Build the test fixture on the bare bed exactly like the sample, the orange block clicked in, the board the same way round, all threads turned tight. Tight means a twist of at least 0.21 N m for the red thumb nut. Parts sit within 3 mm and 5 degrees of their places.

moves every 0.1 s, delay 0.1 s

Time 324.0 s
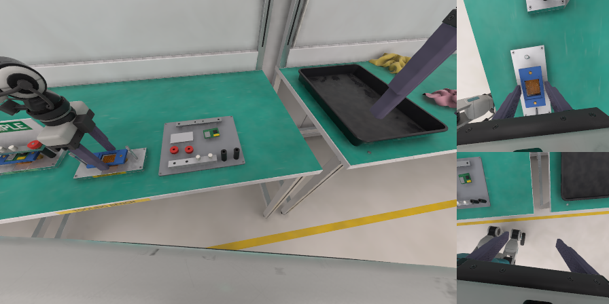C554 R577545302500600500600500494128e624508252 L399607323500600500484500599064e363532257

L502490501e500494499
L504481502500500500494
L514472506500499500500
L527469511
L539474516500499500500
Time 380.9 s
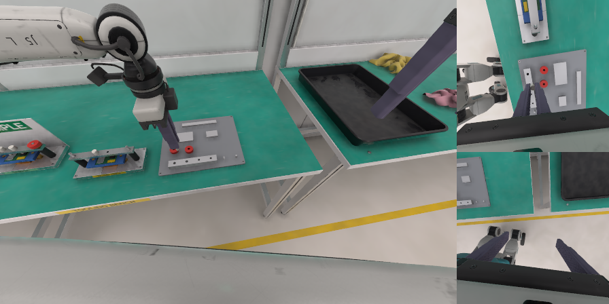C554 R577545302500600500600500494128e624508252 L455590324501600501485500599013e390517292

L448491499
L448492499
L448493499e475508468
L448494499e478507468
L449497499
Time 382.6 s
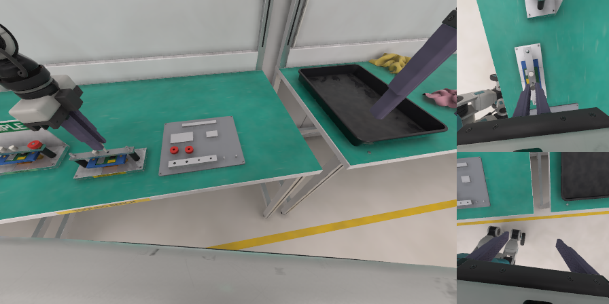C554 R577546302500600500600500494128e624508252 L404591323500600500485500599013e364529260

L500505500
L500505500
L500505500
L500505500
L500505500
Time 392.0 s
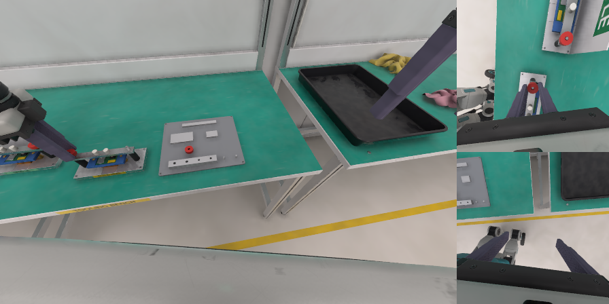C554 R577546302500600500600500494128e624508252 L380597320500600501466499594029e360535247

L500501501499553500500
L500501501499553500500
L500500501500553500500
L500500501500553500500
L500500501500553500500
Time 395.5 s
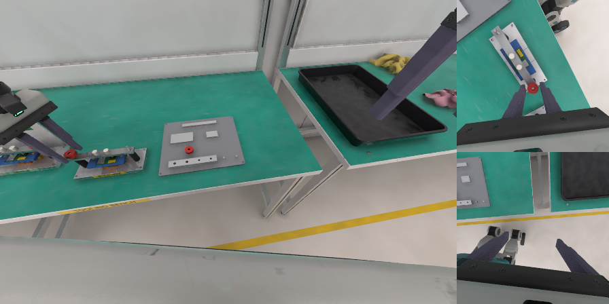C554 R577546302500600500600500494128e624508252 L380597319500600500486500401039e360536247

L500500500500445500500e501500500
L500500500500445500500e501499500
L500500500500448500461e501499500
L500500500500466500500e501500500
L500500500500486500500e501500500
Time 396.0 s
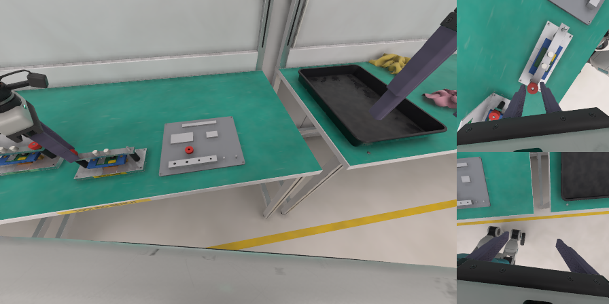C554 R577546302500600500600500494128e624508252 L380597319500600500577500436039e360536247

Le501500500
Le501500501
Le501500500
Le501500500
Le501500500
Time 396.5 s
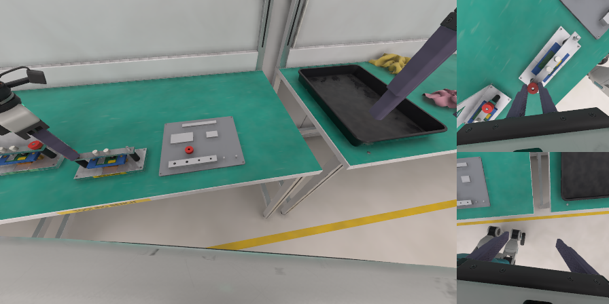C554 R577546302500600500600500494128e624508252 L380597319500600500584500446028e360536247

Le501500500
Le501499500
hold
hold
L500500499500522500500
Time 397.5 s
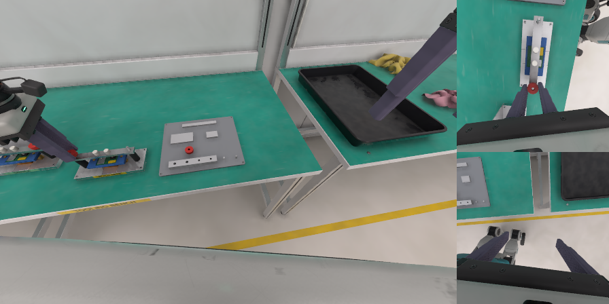C554 R577546302500600500600500494128e624508252 L380597319500600500529500404028e360536247

L500500500500552500500
L500500500500552500500
L500500500500552500500
L500500500500552500500
L500500501500552500500
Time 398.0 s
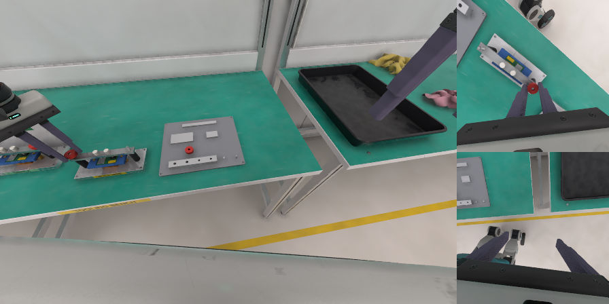C554 R577546302500600500600500494128e624508252 L380597319500600500437500422028e360536247

L500500501500552500500
L500500501500552500500
L500500501500552500500
L500500501500552500500
L501500501500552500500
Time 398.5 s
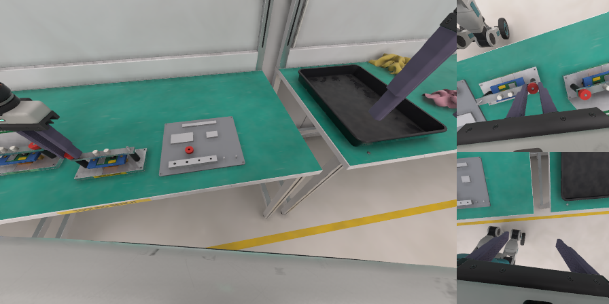C554 R577546302500600500600500494128e624508252 L380597319500600500400500508028e360537247

L501500501500552500500
L501500501500552500500
L501500501500552500500
L501500501500553500500
L501500501500553500500
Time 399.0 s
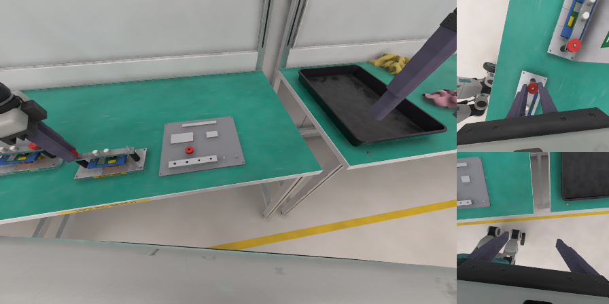C554 R577546302500600500600500494128e624508252 L380597319500600500451500587028e360537247

L501500500500552500500
L501500500500552500500
L501500500500552500500
L501500500500552500500
L501500500500552500500
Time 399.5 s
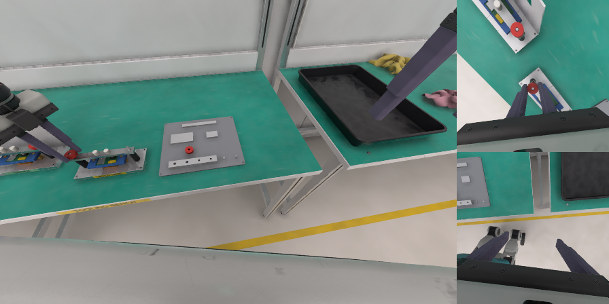C554 R577546302500600500600500494128e624508252 L380598319500600500545500589028e360537247

L501500500500552500500
L501500500500552500500
L501500499500552500500
L501500499500548500510
L501500499500529500500
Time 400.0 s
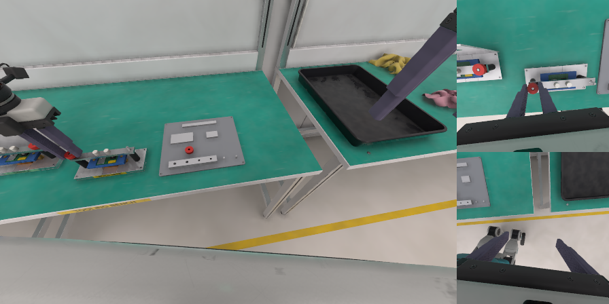C554 R577546302500600500600500494128e624508252 L380598320500600500599500513028e360537247

L501500499500506500500
L500500500500478500500e500498501
L499500500500455500500
L499500500500446500500
L500500500500445500500
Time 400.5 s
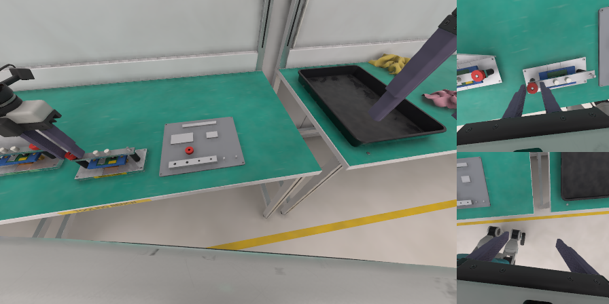C554 R577547302500600500600500494128e624508252 L380598319500600500598500521038e360537247

L500500500500445500500
L500500500500444500500
L500500500500444500500
L500500500500445500500
L500500500500445500500
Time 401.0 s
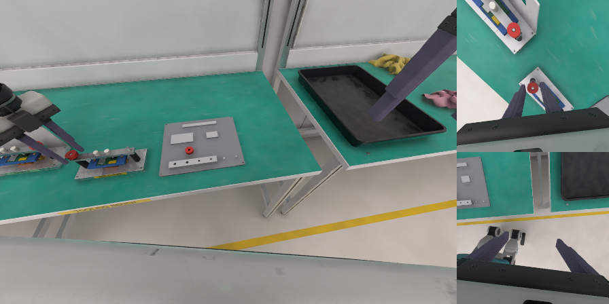C554 R577547302500600500600500494128e624508252 L380598319500600500531500595038e360537247

L500500500500445500500
L500500500500445500500
L500500500501445500500
L500500500501444500500
L500500500500444500500
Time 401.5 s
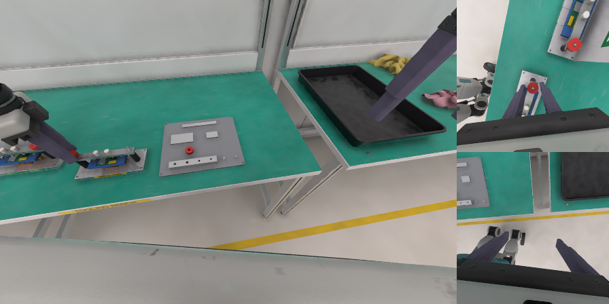C554 R577547302500600500600500494128e624508252 L380598319500600500435500576038e360537247

L500500501500445500500
L500500500500445500500
L500500500500445500500
L500500500500445500500
L500500500500445500500
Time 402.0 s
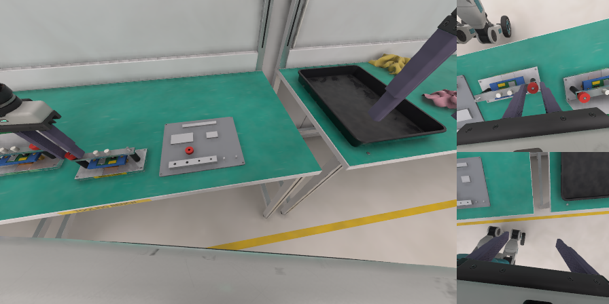C554 R577547302500600500600500494128e624508252 L380598319500600500402500482038e360537247

L500500500500445500500
L500500500500444500500e500500500
L500500500500444500500
L500500500500445500500e500500500
L500500500500445500500e500500500
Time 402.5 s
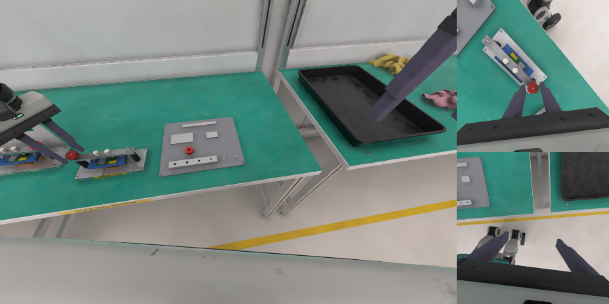C554 R577547302500600500600500494128e624508252 L380598319500600500466500406038e360538247

L500500500500445500500e500500500
L500500499500445500500e500500500
L500500499500445500500e500500500
Re499500500 L500500500499448500462e500496501
L500500500499466500500
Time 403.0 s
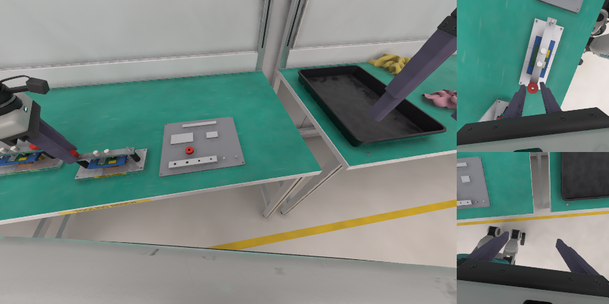C554 R577547302500600500600500494128e624508252 L380598319500600500563500423038e360538247

L500499501500483500500
L500500500500495500500
hold
hold
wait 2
L500500500500522500500
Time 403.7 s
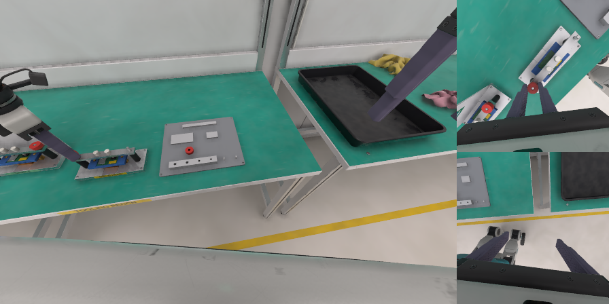C554 R577547302500600500600500494128e624508252 L380598319500600499584500446028e360537247

L500500500500544500500
L500500500500551500500
L500500500500551500500
L500500500500552500500
L500500500500552500500
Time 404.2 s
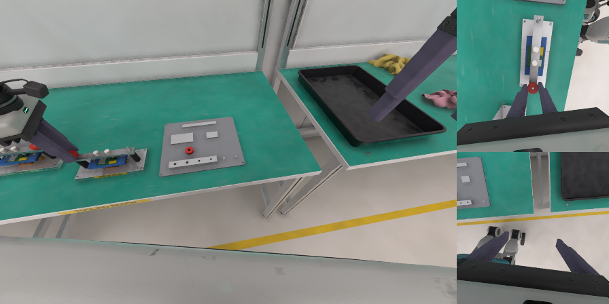C554 R577547302500600500600500494128e624508252 L380598319500600499529500404028e360537248

L500500500500552500500
L500500500500552500500
L500500500500552500500
L500500500500552500500
L500500500500552500500
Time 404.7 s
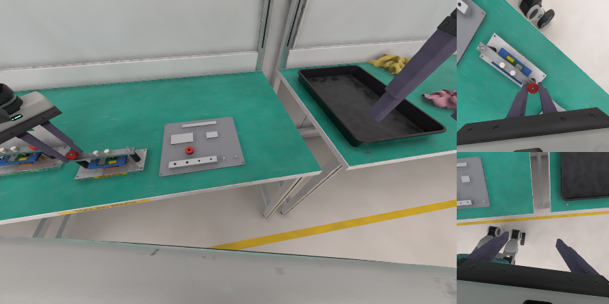C554 R577547302500600500600500494128e624508252 L380598319499600500437500422028e360537247

L500500500500552500500
L500500500500552500500
L500500500500552500500
L501500500500552500500
L501500500500552500500
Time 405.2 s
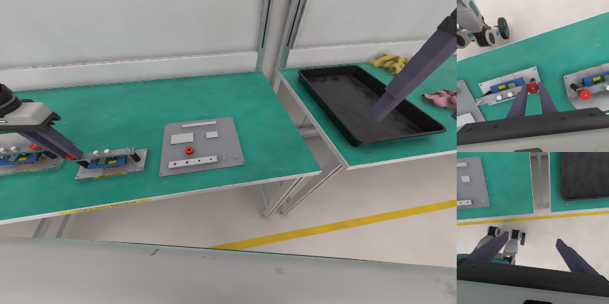C554 R577547302500600500600500494128e624508252 L380598319500600501400500508028e360537247

L501500500500552500500
L501500500500552500500
L501501500500553500500
L501501500500553500500
L501501500500552500500
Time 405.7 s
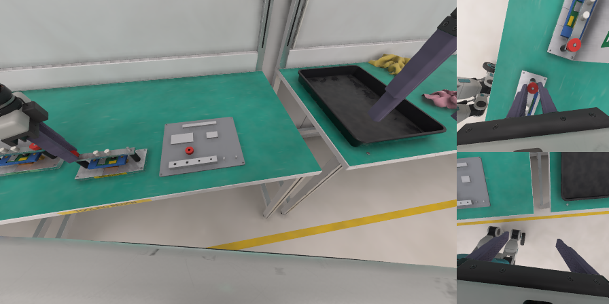C554 R577547302500600500600500494128e624508252 L380598319500600501451499587028e360537247

L501501500500552500500
L501501500500552500500
L501501500500552500500
L501501500500552500500
L501501500500552500500
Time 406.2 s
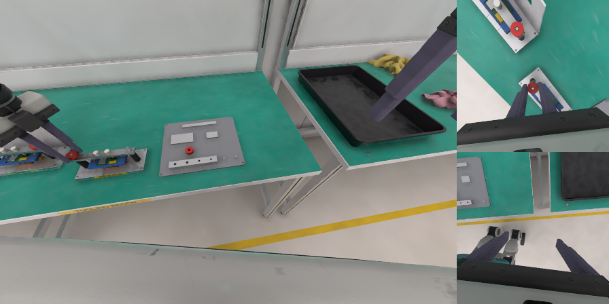C554 R577547302500600500600500494128e624508252 L380598319501600500545500589028e360537247

L501501500500552500500
L501501500500552500500
L501501500500552500500
L501501500500549500510
L501501500500530500500
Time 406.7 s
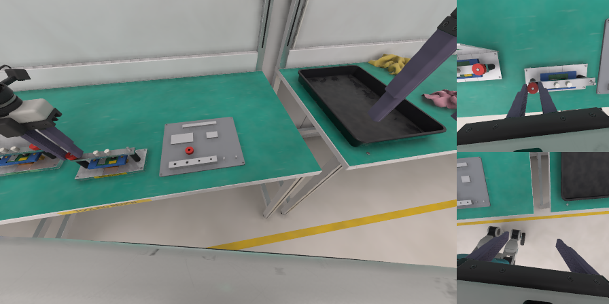C554 R577547302500600500600500494128e624508252 L380598319500600500599500513028e360538247

L501501500500505500500
L501501500500477500500
L500500500500455500500
L499499500500446500500
L499500500500445500500
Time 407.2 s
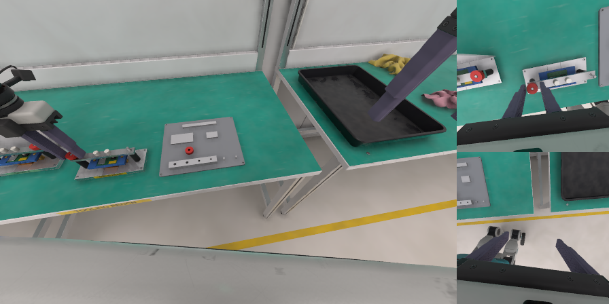C554 R577547302500600500600500494128e624508252 L380599319501600500598500521038e360538247

L500500500500445500500
L500500500500445500500
L500500500500444500500
L500500500500444500500
L500500500500445500500
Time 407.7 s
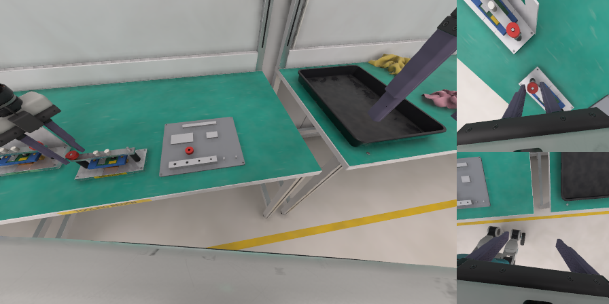C554 R577547302500600500600500494128e624508252 L380599319501600500532500595038e360538247

L500500500500445500500e499498499
L500500500500445500500
L500500500500445500500
L500500500500445500500
L500500500500445500500
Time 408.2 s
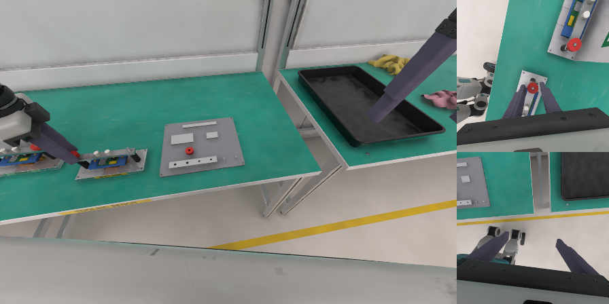C554 R582546302500600500600500493128e630507251 L385598319500600500435500576038e366536247

L500500500500445500500
L500500500500444500500
L500500500500444500500
L500500500500445500500
L500500500500445500500
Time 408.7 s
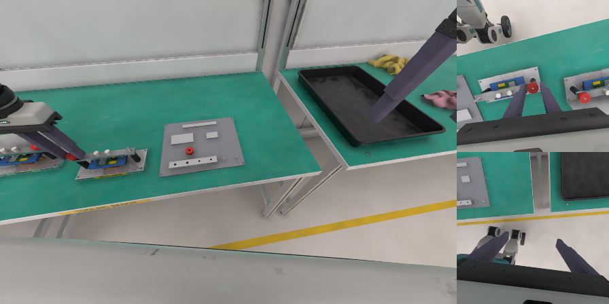C554 R582546302500600500600500493128e630507251 L385597319500600500402500482038e366536247

L500500500500445501500
L500500500500445501500
L500500500500445500500
L500500500500444500500
L500500500500444500500e500500500
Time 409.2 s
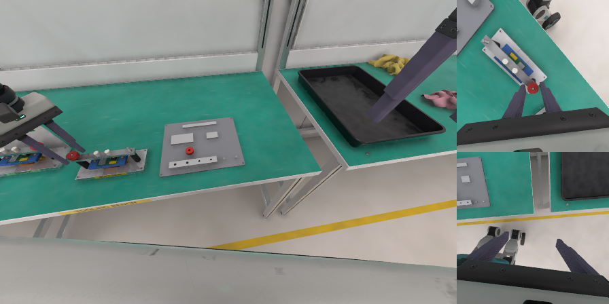C554 R582546302500600500600500493128e630507251 L385597319499600500465500406038e366537247

L500500500500445500500
L500500500500445500500
L500500500500445500500e499500500
L500500500500448500462
L500500500500466500500
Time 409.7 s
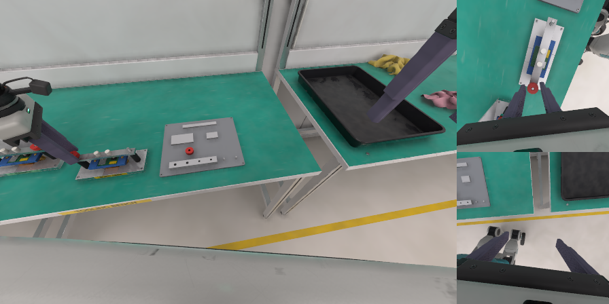C554 R582546302500600500600500493128e630507251 L386598319500600500563500422038e366537248

L500500500500487500500
L500500500500497500500
hold
hold
hold
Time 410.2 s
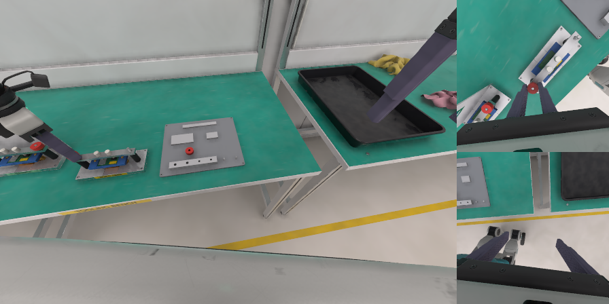C554 R582546302500600500600500493128e630507251 L385598319500600500584500446028e366537247

hold
L500500500500522500500
L500500500500544500500
L500500500500552500500
L500500500500552500500
L500500500500552500500
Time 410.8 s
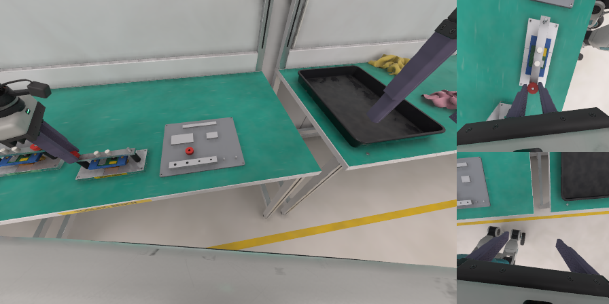C554 R582546302500600500600500493128e630507251 L385598319500600500537500407028e366537247

L500500500500552500500
L500500500500552500500
L500500500500552500500
L500500500500552500500
L500500500500552500500
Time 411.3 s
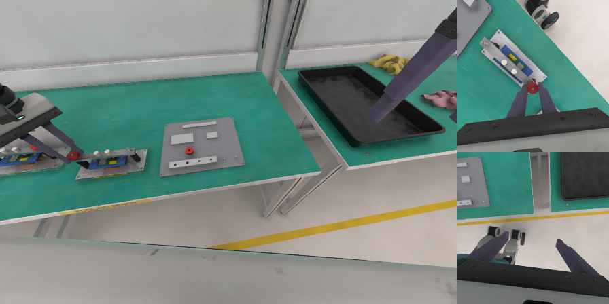C554 R582546302500600500600500493128e630507251 L385598319500600500444500417028e366537247

L500500500500552500500
L500500501500552500500
L500500501500552500500
L500500501500552500500
L500500501500552500500
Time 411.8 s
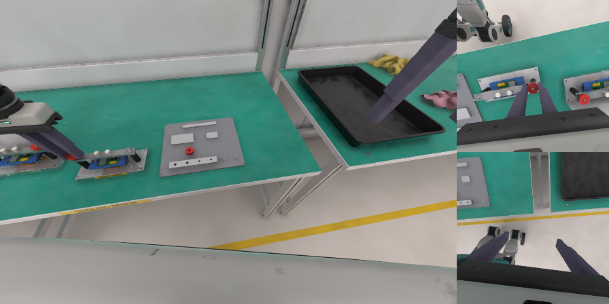C554 R582546302500600500600500493128e630507251 L385598319500600500400500500028e366537247

L501500501500552500500
L501501501500552500500
L501501501500552500500
L501501500500552500500
L501501500500552500500
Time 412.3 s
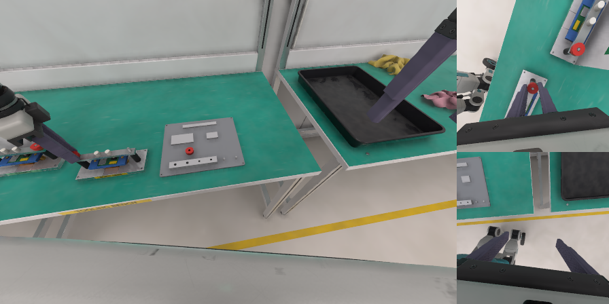C554 R582546302500600500600500493128e630507251 L385598319500600500443500582028e366537247

L501501500500552500500
L501501500500552500500
L501501500500552500500
L501501500500552500500
L501501500500553500500
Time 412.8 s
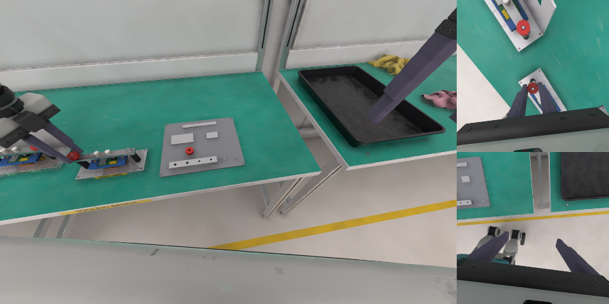C554 R582546302500600500600500493128e630507251 L385598319500600500536500593028e366537247

L501501500500553500500
L501501500500552500500
L501501500500552500500
L501501500500552500500
L501501500500548500510
